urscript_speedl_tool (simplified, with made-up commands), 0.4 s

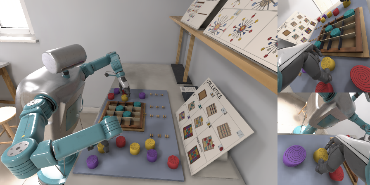R -161 579 483, 0 100 0, -53 0 85, 25, tips 16 19 106, 16 74 107, 6 44 72. L -95 566 917, 0 100 0, -66 0 75, 32, tips 15 -14 109, 15 -80 110, 6 -44 74. Base. Camera 616, 1 51 86, 100 -1 0

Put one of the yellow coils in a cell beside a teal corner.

right: speedl(in_tool([-0.019, 0.035, -0.091, 0.01, 0.01, -0.03]), a=5)
right: rq_move(228)
right: set_thumb([0.000, 0.003, 0.000])
right: set_index([0.001, -0.007, -0.001])
right: set_middle([0.000, 0.000, -0.007])
left: speedl(in_tool([0.000, 0.000, 0.000, 0.00, 0.00, 0.00]), a=5)
left: rq_move(168)
left: set_thumb([0.000, 0.000, 0.000])
left: set_index([0.000, 0.000, 0.000])
left: set_middle([0.000, 0.000, 0.000])
set_base([0.000, 0.000, 0.000])
